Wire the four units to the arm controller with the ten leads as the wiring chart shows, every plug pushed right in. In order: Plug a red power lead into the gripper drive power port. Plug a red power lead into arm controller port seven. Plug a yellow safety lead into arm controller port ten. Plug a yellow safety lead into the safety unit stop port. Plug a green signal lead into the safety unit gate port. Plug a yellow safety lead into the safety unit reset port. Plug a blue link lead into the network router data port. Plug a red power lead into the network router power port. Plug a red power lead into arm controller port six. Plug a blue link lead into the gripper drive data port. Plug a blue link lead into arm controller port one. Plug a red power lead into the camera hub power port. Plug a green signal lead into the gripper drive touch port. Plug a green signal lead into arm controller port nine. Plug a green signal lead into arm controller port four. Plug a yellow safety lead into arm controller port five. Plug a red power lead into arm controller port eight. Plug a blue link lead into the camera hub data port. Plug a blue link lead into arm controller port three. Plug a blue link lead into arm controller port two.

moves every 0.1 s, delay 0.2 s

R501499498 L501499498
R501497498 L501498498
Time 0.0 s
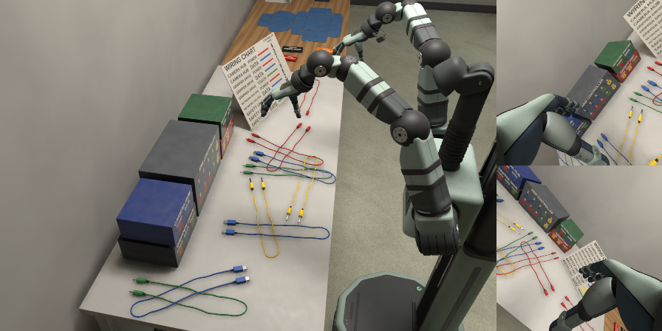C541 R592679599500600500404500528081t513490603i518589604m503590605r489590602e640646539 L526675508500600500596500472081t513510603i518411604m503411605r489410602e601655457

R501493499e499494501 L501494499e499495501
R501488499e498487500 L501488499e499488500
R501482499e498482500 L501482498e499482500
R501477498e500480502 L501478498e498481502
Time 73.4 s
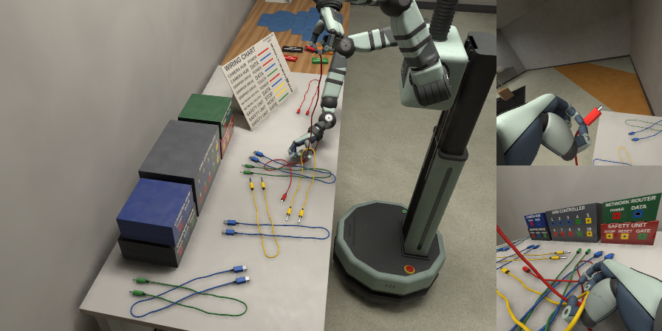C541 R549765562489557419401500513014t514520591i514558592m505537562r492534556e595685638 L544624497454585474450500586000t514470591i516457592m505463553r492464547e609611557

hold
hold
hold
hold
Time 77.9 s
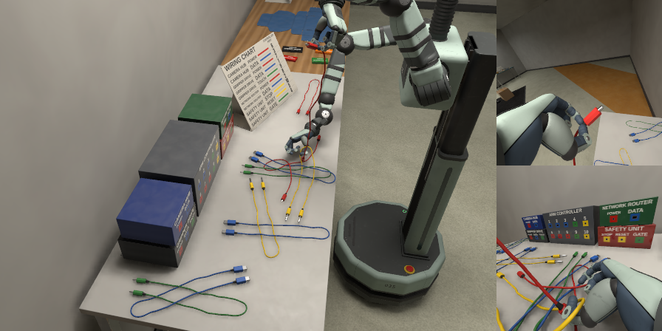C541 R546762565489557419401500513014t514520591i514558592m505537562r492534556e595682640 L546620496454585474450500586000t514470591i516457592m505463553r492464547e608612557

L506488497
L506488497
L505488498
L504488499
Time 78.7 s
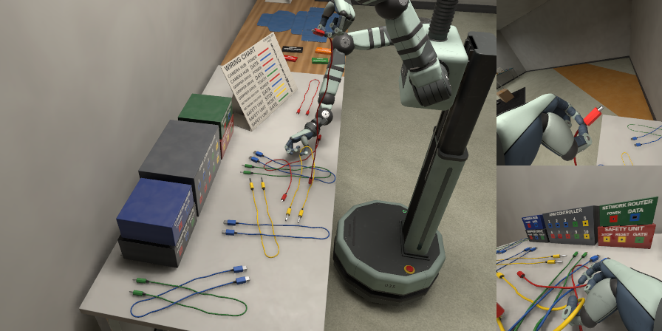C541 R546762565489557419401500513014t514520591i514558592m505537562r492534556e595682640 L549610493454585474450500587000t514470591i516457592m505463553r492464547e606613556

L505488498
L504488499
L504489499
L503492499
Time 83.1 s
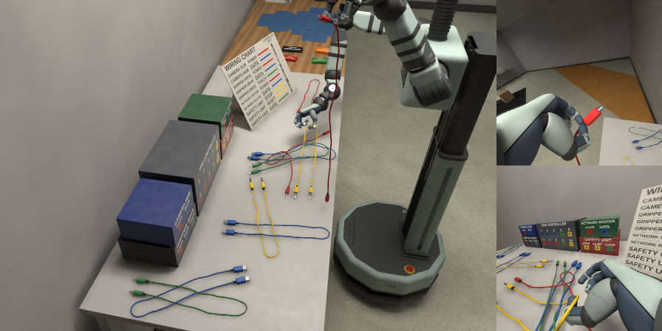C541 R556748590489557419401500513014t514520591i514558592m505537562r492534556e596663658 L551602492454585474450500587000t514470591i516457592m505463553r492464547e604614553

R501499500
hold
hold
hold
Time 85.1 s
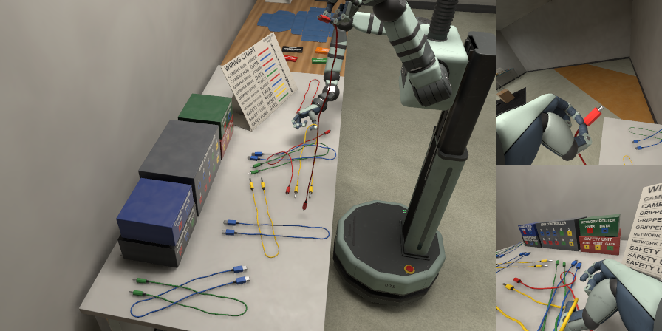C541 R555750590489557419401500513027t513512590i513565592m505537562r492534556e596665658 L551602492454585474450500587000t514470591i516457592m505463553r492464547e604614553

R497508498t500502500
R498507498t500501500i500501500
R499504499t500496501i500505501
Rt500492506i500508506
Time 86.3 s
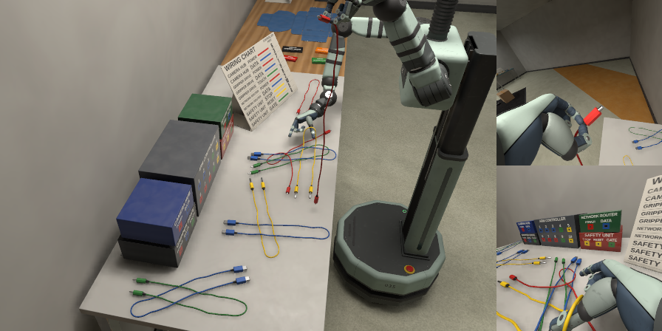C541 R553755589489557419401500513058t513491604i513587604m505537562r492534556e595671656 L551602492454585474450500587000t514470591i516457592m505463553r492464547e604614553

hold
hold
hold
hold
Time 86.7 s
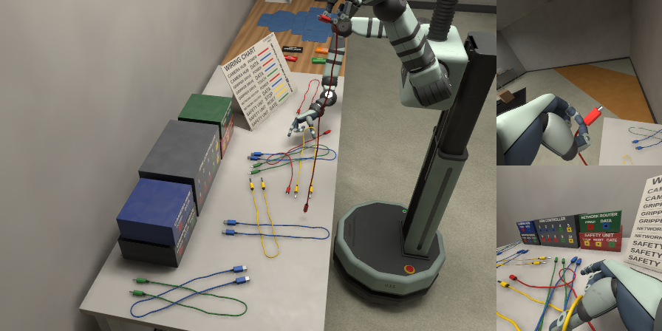C541 R553755589489557419401500513061t513489603i513589604m505537562r492534556e595671656 L551602492454585474450500587000t514470591i516457592m505463553r492464547e604614553

hold
hold
hold
hold
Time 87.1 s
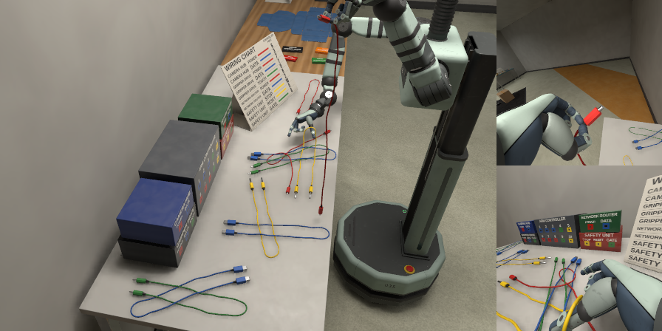C541 R553755589489557419401500513061t513489603i513589604m505537562r492534556e595671656 L551602492454585474450500587000t514470591i516457592m505463553r492464547e604614553

hold
hold
hold
hold
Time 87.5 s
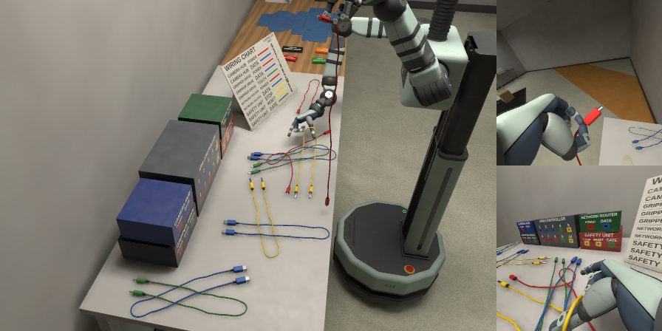C541 R553755589489557419401500513061t512489603i513589604m505537562r492534556e595671656 L551602492454585474450500587000t514470591i516457592m505463553r492464547e604614553

hold
hold
hold
hold
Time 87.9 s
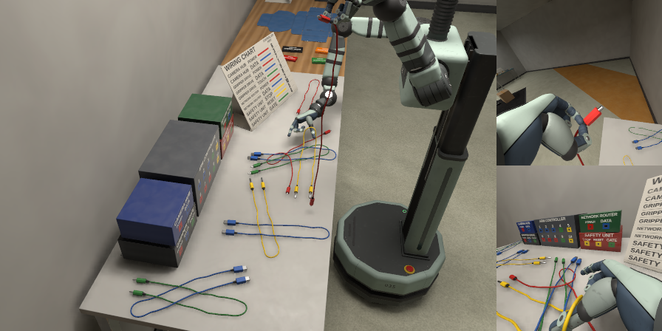C541 R553755589489557419401500513061t513489603i513589604m505537562r492534556e595671656 L551602492454585474450500587000t514470591i516457592m505463553r492464547e604614553

hold
hold
hold
hold
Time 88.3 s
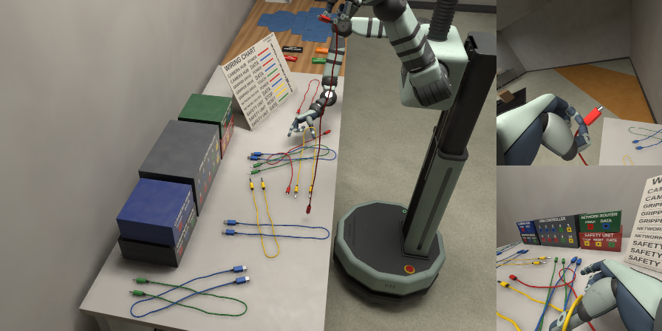C541 R553755589489557419401500513061t512489603i513589604m505537562r492534556e595671656 L551602492454585474450500587000t514470591i516457592m505463553r492464547e604614553

hold
hold
hold
hold
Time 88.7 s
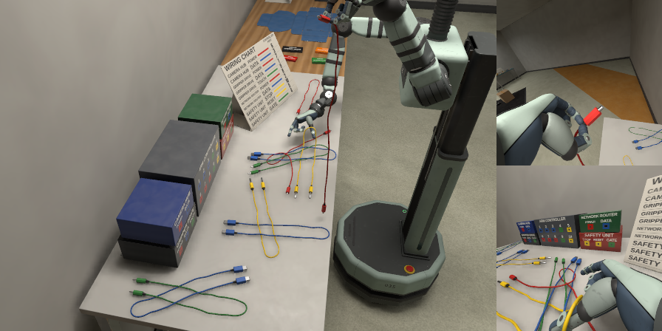C541 R553755589489557419401500513061t513489603i513589604m505537562r492534556e595671656 L551602492454585474450500587000t514470591i516457592m505463553r492464547e604614553

hold
hold
hold
hold
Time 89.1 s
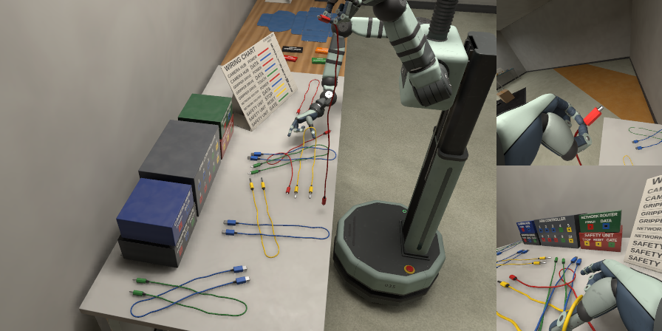C541 R553755589489557419401500513061t513489603i513589604m505537562r492534556e595671656 L551602492454585474450500587000t514470591i516457592m505463553r492464547e604614553

hold
hold
hold
hold
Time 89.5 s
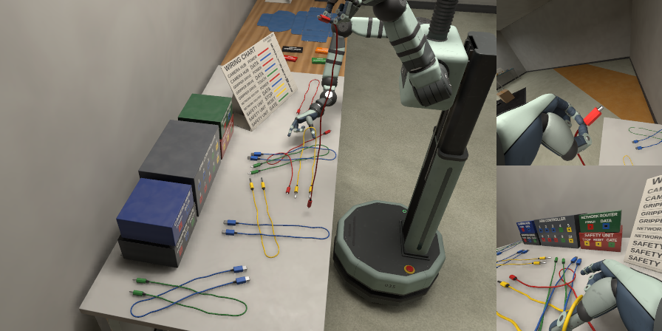C541 R553755589489557419401500513061t513489603i513589604m505537562r492534556e595671656 L551602492454585474450500587000t514470591i516457592m505463553r492464547e604614553

hold
hold
hold
hold
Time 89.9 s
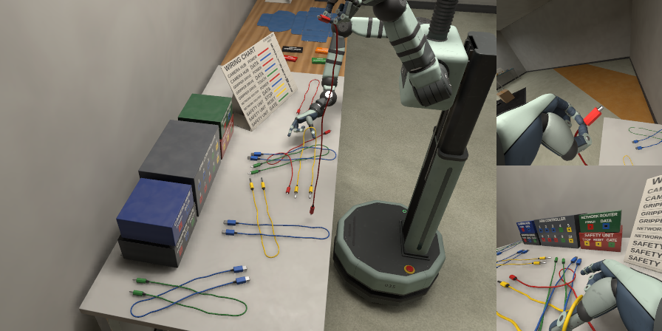C541 R553755589489557419401500513061t512489603i513589604m505537562r492534556e595671656 L551602492454585474450500587000t514470591i516457592m505463553r492464547e604614553

hold
hold
hold
hold
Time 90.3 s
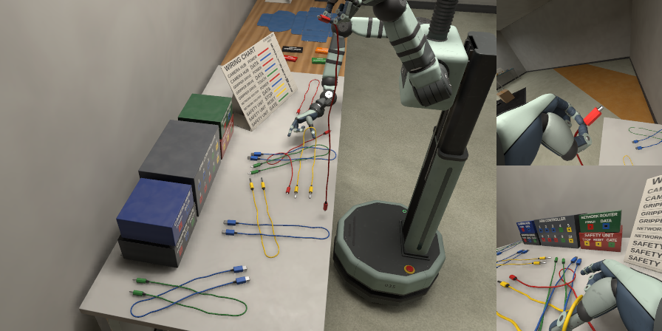C541 R553755589489557419401500513061t513489603i513589604m505537562r492534556e595671656 L551602492454585474450500587000t514470591i516457592m505463553r492464547e604614553

hold
hold
hold
hold
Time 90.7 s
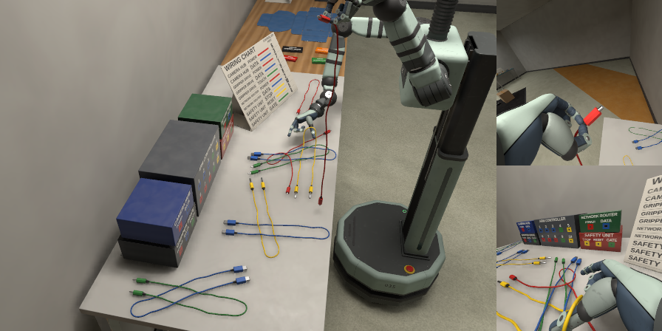C541 R553755589489557419401500513061t513489603i513589604m505537562r492534556e595671656 L551602492454585474450500587000t514470591i516457592m505463553r492464547e604614553

hold
hold
hold
hold
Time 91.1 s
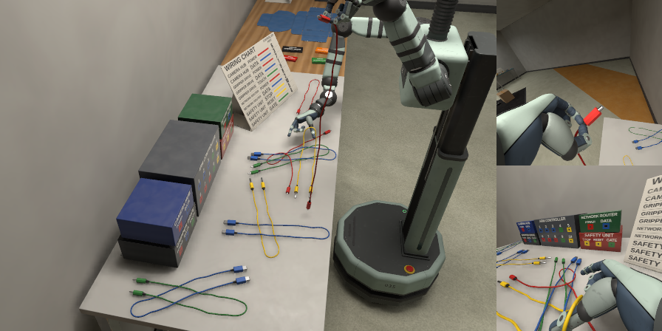C541 R553755589489557419401500513061t512489603i513589604m505537562r492534556e595671656 L551602492454585474450500587000t514470591i516457592m505463553r492464547e604614553

hold
hold
hold
R501503502
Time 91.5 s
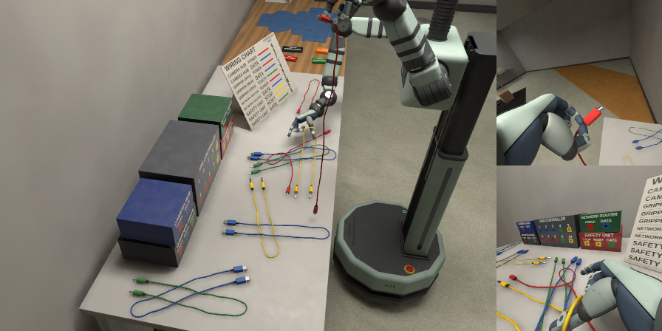C541 R553755589489557419401500513061t512489603i513589604m505537562r492534556e595671656 L551602492454585474450500587000t514470591i516457592m505463553r492464547e604614553

R500507504
R499510506
R498511507
R500510509
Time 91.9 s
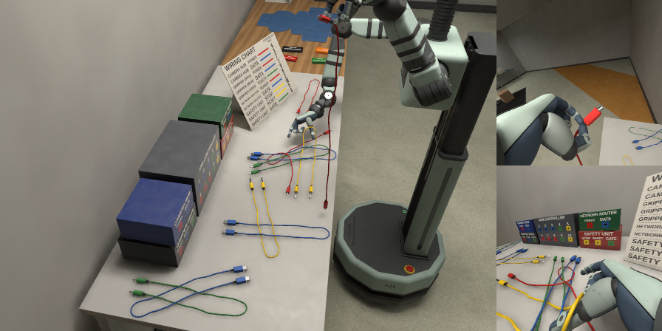C541 R553758590489557419401500513061t513489603i513589604m505537562r492534556e595673656 L551602492454585474450500587000t514470591i516457592m505463553r492464547e604614553

R501507511
R503505513
R503504514
R503503515
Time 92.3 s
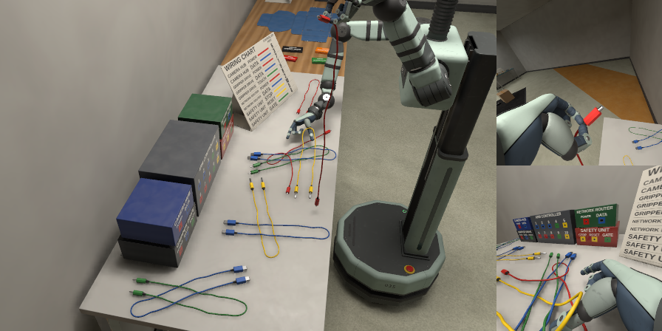C541 R553762595489557419401500513061t513489603i513589604m505537562r492534556e596677659 L551602492454585474450500587000t514470591i516457592m505463553r492464547e604614553

R503501515
R504500515
R504499515
R504498515
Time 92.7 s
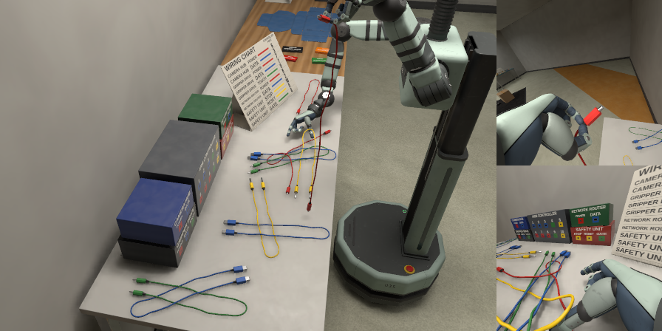C541 R553763600489557419401500513061t513489603i513589604m505537562r492534556e596677661 L551602492454585474450500587000t514470591i516457592m505463553r492464547e604614553

R504497515
R504498513
R503498510
R502499505501500500500
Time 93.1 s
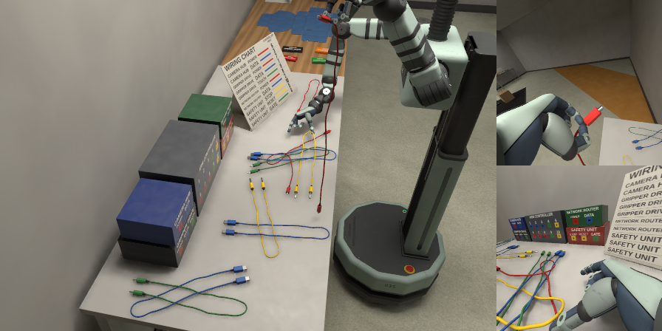C541 R555762607489557419401500513061t513489603i513589604m505537562r492534556e597676665 L551602492454585474450500587000t514470591i516457592m505463553r492464547e604614553

R502499501
hold
hold
hold
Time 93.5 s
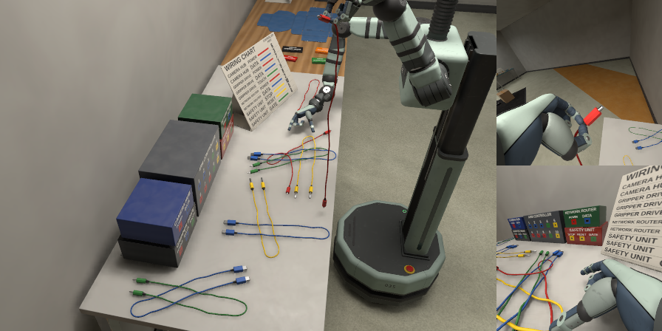C541 R555762609489558419401500513061t513489603i513589604m505537562r492534556e598676667 L551602492454585474450500587000t514470591i516457592m505463553r492464547e604614553

hold
hold
hold
hold
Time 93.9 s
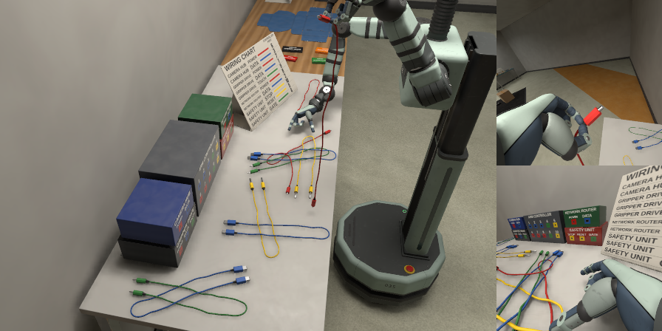C541 R555762609489558419401500513061t513489603i513589604m505537562r492534556e598676667 L551602492454585474450500587000t514470591i516457592m505463553r492464547e604614553

hold
hold
hold
hold
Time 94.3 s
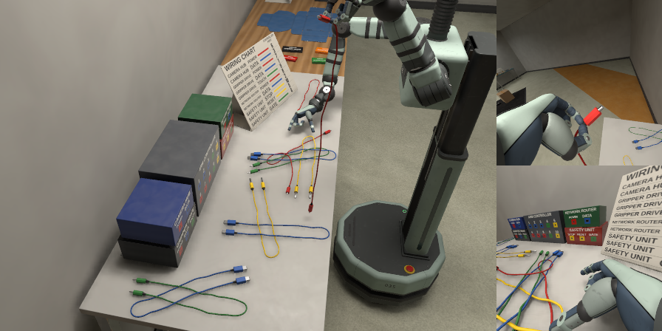C541 R555762609489558419401500513061t513489603i513589604m505537562r492534556e598676667 L551602492454585474450500587000t514470591i516457592m505463553r492464547e604614553

hold
hold
hold
hold
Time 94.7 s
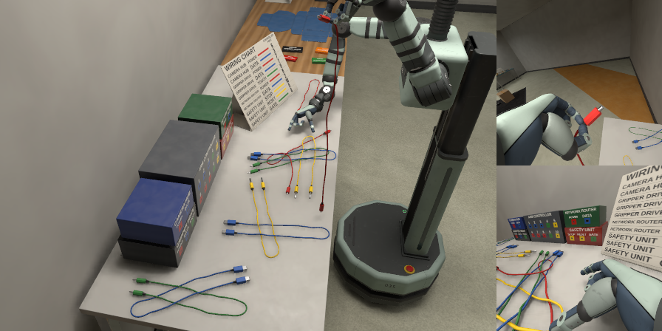C541 R555762609489558419401500513061t513489603i513589604m505537562r492534556e598676667 L551602492454585474450500587000t514470591i516457592m505463553r492464547e604614553

hold
hold
hold
hold
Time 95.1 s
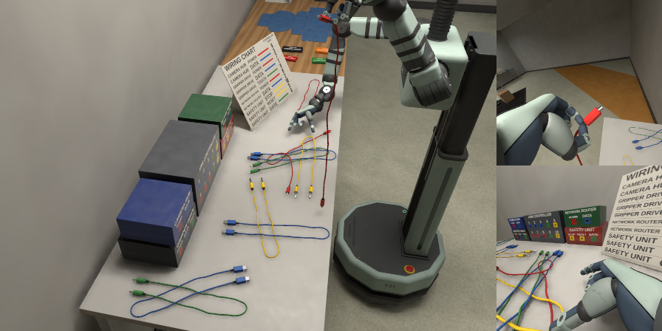C541 R555762609489558419401500513061t513489603i513589604m505537562r492534556e598676667 L551602492454585474450500587000t514470591i516457592m505463553r492464547e604614553

hold
hold
hold
hold
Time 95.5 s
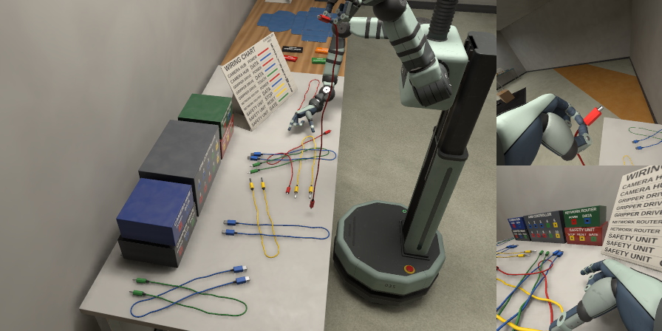C541 R555762609489558419401500513061t513489603i513589604m505537562r492534556e598676667 L551602492454585474450500587000t514470591i516457592m505463553r492464547e604614553

hold
hold
hold
hold
